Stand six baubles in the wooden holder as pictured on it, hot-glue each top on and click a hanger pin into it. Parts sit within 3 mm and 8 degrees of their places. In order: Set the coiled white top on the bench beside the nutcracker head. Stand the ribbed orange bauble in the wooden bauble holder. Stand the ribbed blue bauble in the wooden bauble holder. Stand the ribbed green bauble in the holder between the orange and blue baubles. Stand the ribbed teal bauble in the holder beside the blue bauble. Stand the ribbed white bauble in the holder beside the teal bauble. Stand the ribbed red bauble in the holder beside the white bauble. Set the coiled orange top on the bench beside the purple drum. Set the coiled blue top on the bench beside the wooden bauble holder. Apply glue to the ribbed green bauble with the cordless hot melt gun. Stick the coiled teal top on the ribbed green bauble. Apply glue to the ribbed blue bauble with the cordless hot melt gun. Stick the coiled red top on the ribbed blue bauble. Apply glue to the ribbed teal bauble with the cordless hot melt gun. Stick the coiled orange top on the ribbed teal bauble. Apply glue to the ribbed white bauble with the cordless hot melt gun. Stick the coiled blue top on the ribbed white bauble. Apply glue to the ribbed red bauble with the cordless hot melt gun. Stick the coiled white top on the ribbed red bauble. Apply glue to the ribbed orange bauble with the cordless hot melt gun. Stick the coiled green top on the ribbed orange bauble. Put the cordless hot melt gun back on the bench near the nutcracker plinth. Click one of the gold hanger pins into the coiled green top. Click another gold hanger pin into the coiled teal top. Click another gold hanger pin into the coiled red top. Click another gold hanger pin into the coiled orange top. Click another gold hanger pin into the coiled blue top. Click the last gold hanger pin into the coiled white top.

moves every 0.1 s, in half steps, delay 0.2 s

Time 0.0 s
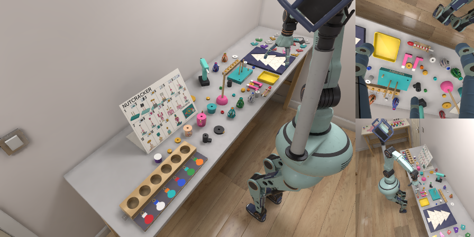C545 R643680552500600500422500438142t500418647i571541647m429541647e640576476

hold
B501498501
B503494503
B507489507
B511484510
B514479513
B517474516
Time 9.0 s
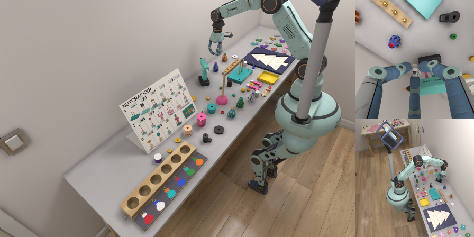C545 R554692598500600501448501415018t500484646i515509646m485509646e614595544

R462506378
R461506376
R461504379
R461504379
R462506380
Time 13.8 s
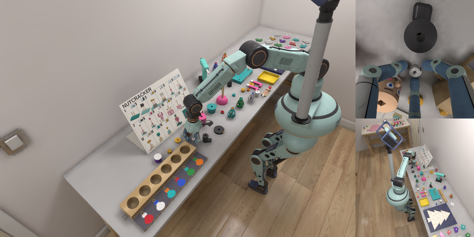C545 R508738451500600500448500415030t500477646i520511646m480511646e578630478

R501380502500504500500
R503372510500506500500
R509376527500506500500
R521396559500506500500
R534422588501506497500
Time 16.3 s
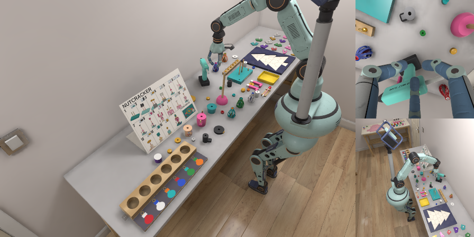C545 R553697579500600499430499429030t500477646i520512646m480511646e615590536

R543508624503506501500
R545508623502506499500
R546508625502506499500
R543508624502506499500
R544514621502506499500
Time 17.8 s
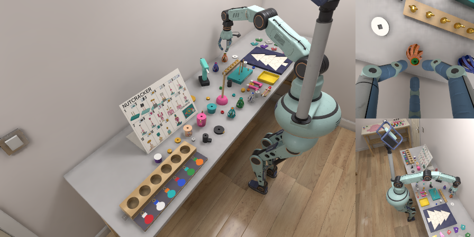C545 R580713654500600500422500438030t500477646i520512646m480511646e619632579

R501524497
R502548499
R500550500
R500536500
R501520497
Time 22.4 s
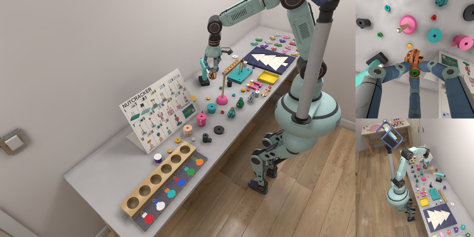C545 R539677527500600501422500438018t500483646i515508646m486508646e619581515

R461534383
R470568410
R478596439
R487598471
R496582493
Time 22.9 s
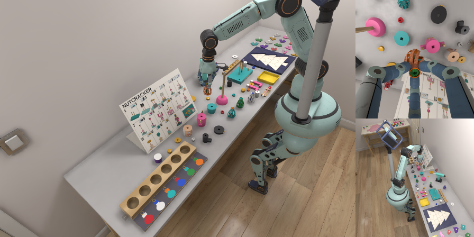C545 R530681498500600500422500438018t500483646i515508646m486508646e609587505

R501548502
hold
hold
hold
R500500500 B500501500
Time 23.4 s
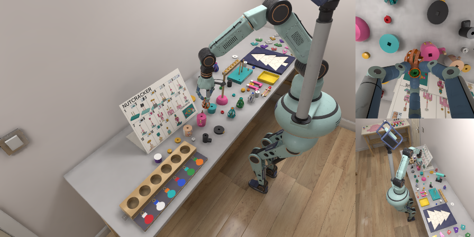C545 R528701492500600500422500438018t500483646i515508646m486508646e601592503

B500504500
B499511500
B499518500
R498502496502500499500 B499525500
B499529500
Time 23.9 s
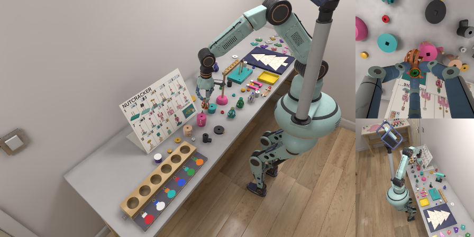C545 R527701491500600499422499438018t500483646i515508646m486508646e600592501

B499532500
B499533500
B499531500
B499529500
B499524500
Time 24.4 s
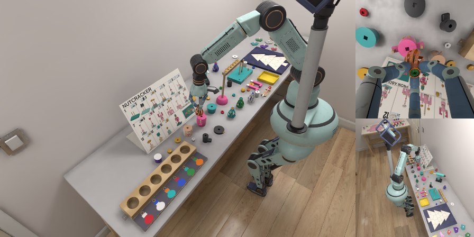C545 R516701477500600500422500438018t500483646i515508646m486508646e591592489

R501498502 B499518500
B500510500
hold
Rt500501500i497500499
hold
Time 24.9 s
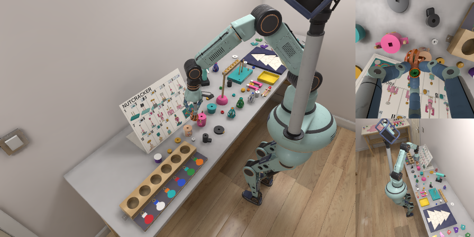C545 R510701468500600501422500438018t500483646i515508646m486508646e584592479

hold
Ri498499499
hold
hold
R492500475
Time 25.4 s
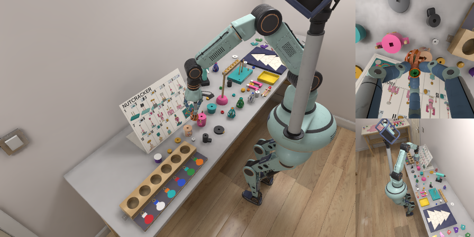C545 R510701469500600500422500438018t500483646i514509646m485508646e584592480

R483502448
R473504426
R471504412
R467502405i499498499
R466502403
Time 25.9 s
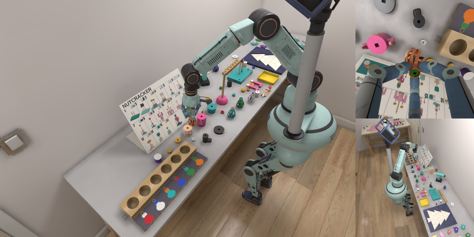C545 R507701459500600500422500438018t500483647i514509646m485508646e581595475

R470504410
R473504421i498499499
R480502443
R486500460
R494500479
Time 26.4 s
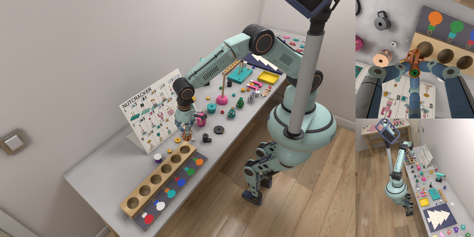C545 R499702433500600501422501438018t500483647i515508646m486508646e574604462

hold
hold
hold
hold
R497526495
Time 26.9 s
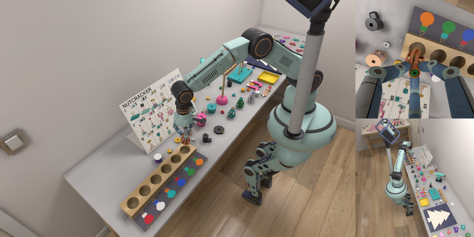C545 R497702429500600500422500438018t500483647i515508646m486508646e572607459

R495554489
R495572489
R497572495
R500558500
R501538502499500503500
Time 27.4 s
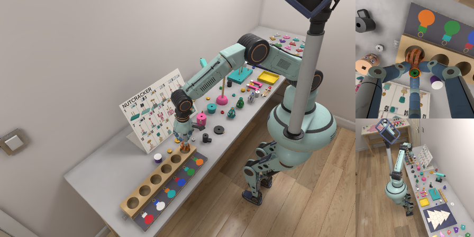C545 R497711427500600500422500438018t500483647i515508646m486508646e569612458

R501520502
R500506500
hold
hold
Ri499500500m501499499
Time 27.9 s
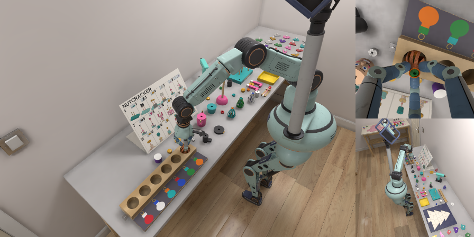C545 R497721427499600500422499438017t500483647i515508646m486508646e567615457

Rm501500500
Rt500499500i501501500m499501500
Rt500496500i503501500m497502500
Rt500494500i505502500m495503500
Ri505503500m495503500
Rt500497500i503502500
hold
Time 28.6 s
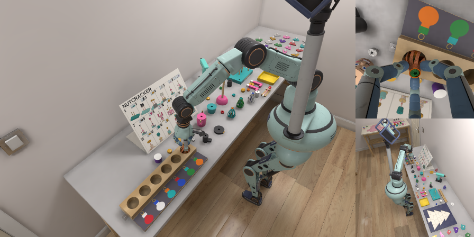C545 R496721427499600500422499438026t500479647i518510646m482510646e567615457

hold
hold
R500466500
R503430505
R510408529
R519406555
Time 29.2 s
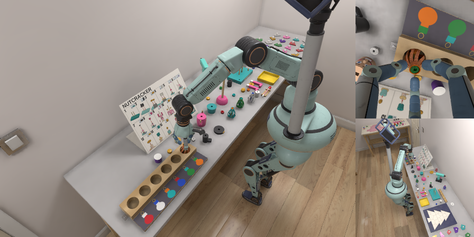C545 R496716427499600500422499438031t500477647i520511646m480512646e568614457

R528420587
R535446608
R539468621
R541484625
R544492626
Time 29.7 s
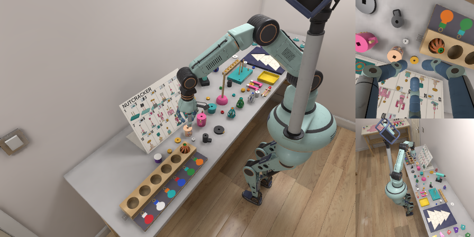C545 R503696448499600500422499438031t500477647i520511646m480512646e579598469

R542496627
R542500627
R542500627
R541500625
R541498625
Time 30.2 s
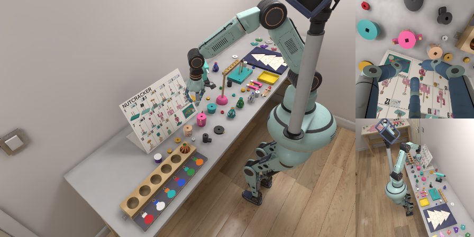C545 R514694483499600499422499438031t500477647i520511646m480512646e589588484

R542500627
R541498625
R541500625
R542500627
R542498627
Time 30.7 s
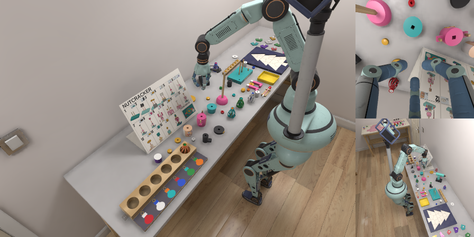C545 R525694517499600499422499438031t500477647i520511646m480512646e597585496

R542498627
R542500627
R541500625
R539498626
R540500628
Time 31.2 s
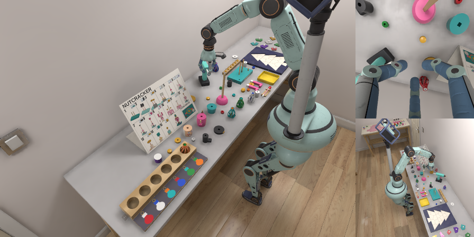C545 R537694552499600500422499438031t500477647i520511646m480512646e600587508

R541500625
R541500625
R541502625
R541510625502500499500
R541522625
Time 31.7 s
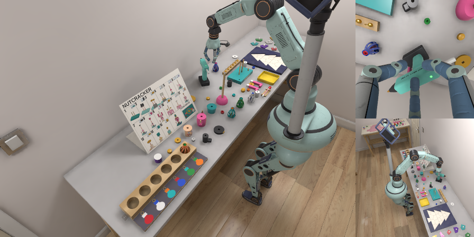C545 R548693586499600500422499438031t500477647i520511646m480512646e600595524

R538536618
R532558598
R524572573
R513568543
R505554518
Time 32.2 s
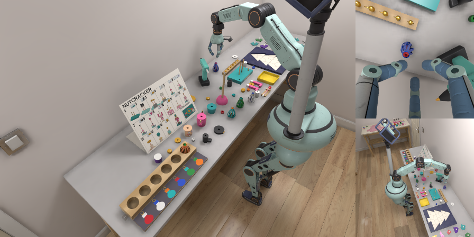C545 R558704616500600500422499438031t500477647i520511646m480512646e601613544

R499532503
R499510498502500499500
hold
hold
R497526499
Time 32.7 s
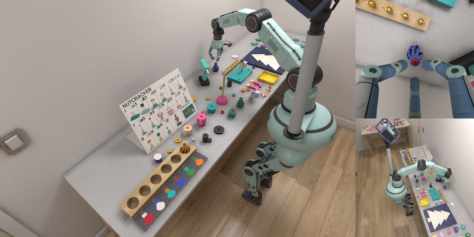C545 R559713620500600500422500438031t500477647i520511646m480512646e600621549

R496550500
R497550499
R500536500
R500520500
hold
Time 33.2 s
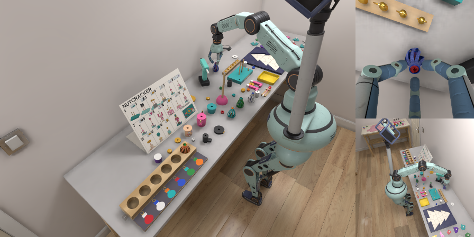C545 R558722620500600500422500438031t500477647i520511646m480512646e599625550

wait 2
Rt500505500i497498500m504498500
hold
Rt500505500i497498500m504497500
Rt500505500i496498500m504497500
Rt500505500m504497500
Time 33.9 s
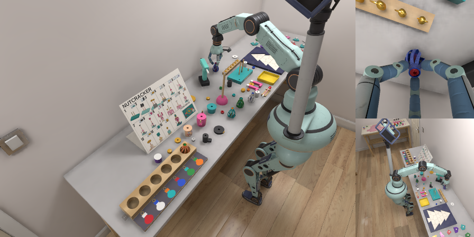C545 R558723620500600501422500438025t500480647i518510646m482511647e598626551

Rt500505500i496498500m504498500
Rt500502499i498499499m502499499
Rm503498498
hold
Ri498499499
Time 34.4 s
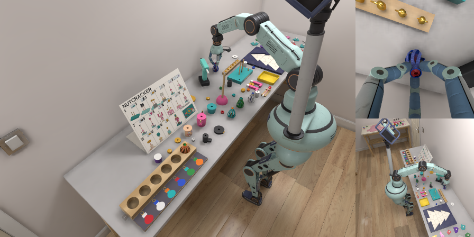C545 R558723620500600501422500438018t500485647i516509647m485509647e598626551

Rm502499499
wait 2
R500468500
R500430500
R500398500
R500384496
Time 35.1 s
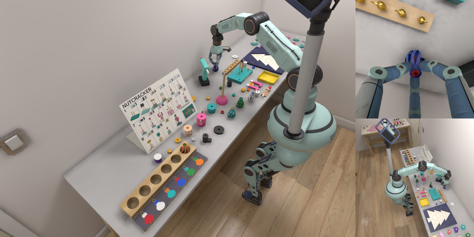C545 R558721620500600501422500438018t500484647i516509646m485509647e599625550

R496378484
R493380465
R486402433
R480428404
R475452385
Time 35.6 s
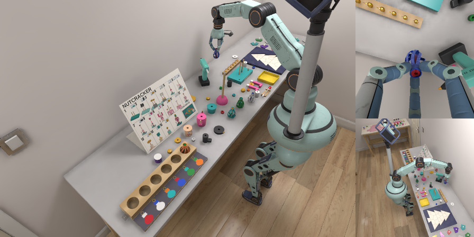C545 R558690617500600501422500438018t500485647i516509646m485509647e602610543

R473472377
R473490372
R473500372
R472502371
R472502371
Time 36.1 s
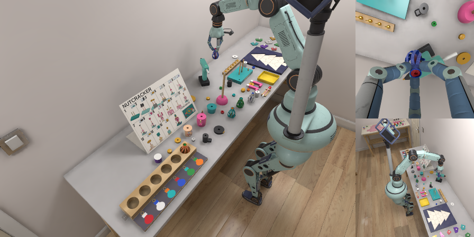C545 R552678590500600501422501438018t500485647i516509646m485509647e605590522

R472504371
R473504372
R472504375
R472504375
R471506373
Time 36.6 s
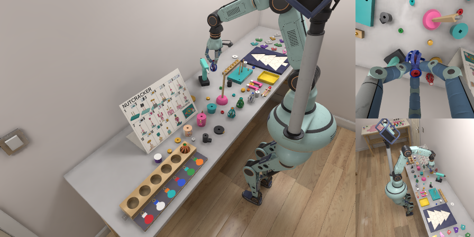C545 R544679551500600501422501438018t500485647i516509646m485509646e609581504

R471510373
R471518373
R471530378
R474552388
R479570405
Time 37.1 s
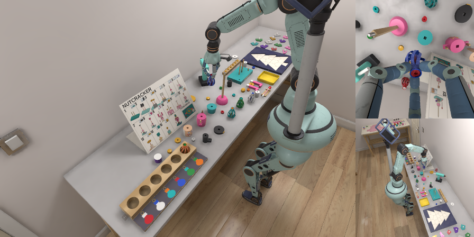C545 R537682517500600501422501438018t500485647i516509646m485509646e611578494

R486578437
R493572468
R496546488
hold
hold
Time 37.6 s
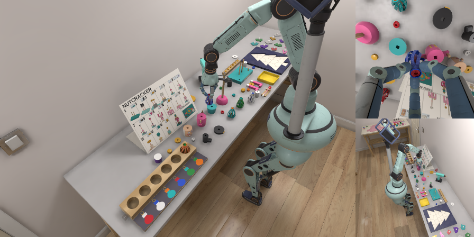C545 R533699495500600501422501438018t500485647i516509646m485509646e601582490

hold
hold
B500503500
B500507500
B500512500
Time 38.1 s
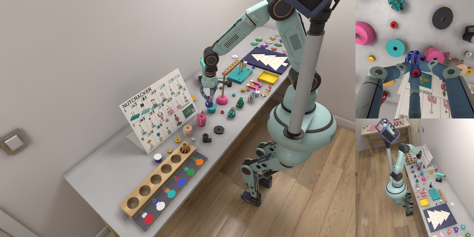C545 R533701495500600500422500438018t500485647i516509646m485509646e600582490

B500516500
B500519500
B500522500
B500525500
B501528500
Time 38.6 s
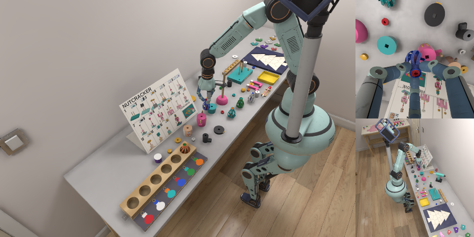C545 R528701489500600500422500438018t500485647i516509646m485509646e595582485

B501531500
B500533500
B500535500
B500536500
B500537500
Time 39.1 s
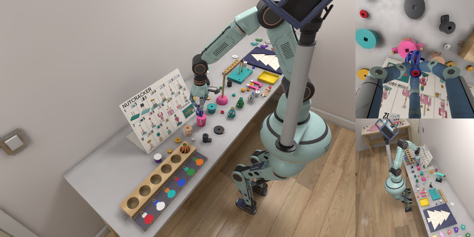C545 R518701478500600500422500438018t500485646i516509646m485509646e585582472

B500537500
B501538500
B501538500
Ri497498498 B500538500
B500537500
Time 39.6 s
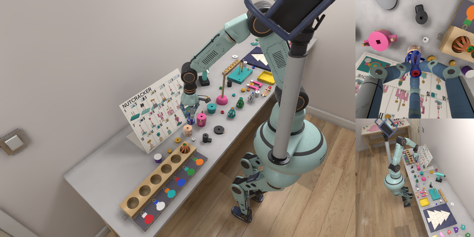C545 R504701460500600500422500438018t500485646i516509646m485509646e572582457

B500536500
B500534500
B500532500
Ri499499500 B501530500
B501527500
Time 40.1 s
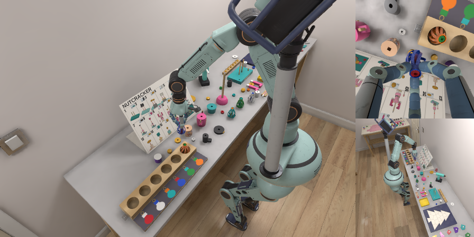C545 R493701446500600500422500438017t500485647i515508645m485508646e560582441

B500524500
B500521500
B500518500
B500514500
B500510500
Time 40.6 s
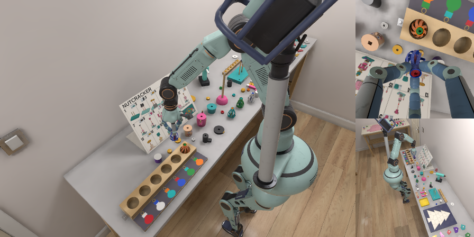C545 R483701434500600500422500438017t500485647i516508646m485509646e551582430

B500506500
hold
hold
hold
R494500474
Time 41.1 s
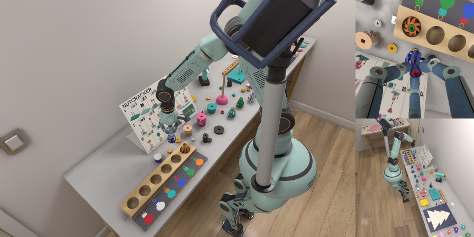C545 R481701432500600500422500438017t500485647i516508646m485509646e548582427

R488502446
R484504421
R481504411
R482504412
R486504420
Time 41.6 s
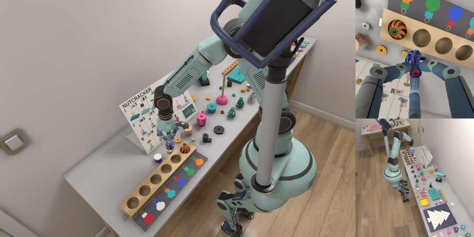C545 R478701419500600501422500438017t500485647i516508646m485509646e546583423

R488502437
R492502457
R495500478
hold
hold
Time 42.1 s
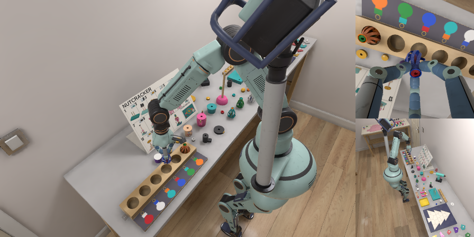C545 R475702402500600501422500438017t500485647i516508646m485509646e542585416

hold
R494528496
R489554492
R489570492
R495570496
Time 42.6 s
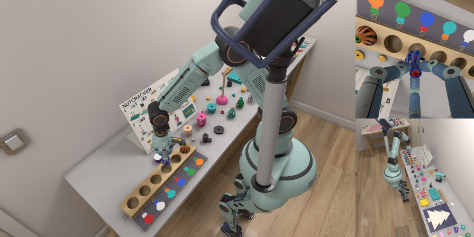C545 R474706401500600500422500438017t500485647i516508646m485509646e540586415

R500556500
R503536501
R500518500
R500506500i497500499m501498499
hold
